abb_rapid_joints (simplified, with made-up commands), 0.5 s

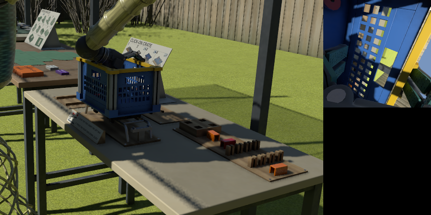R joints 106 19 44 132 -163 -85 43, 647 -10 208, 87 5 -49, 49 3 87, 112. Torso joints 719. Base. Camera -112 -1554 562, 48 83 -27, 87 -49 5
MoveAbsJ [105.6,19.3,44.2,132.2,-163.1,-85.1,43.0], v10, fine, tool0;
g_MoveTo 112.0;
Set_torso [718.7];
Set_base [0.0,0.0,0.0];

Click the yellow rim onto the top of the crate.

MoveAbsJ [108.2,14.8,39.3,131.6,-164.1,-85.2,49.5], v40, fine, tool0;
g_MoveTo 111.2;
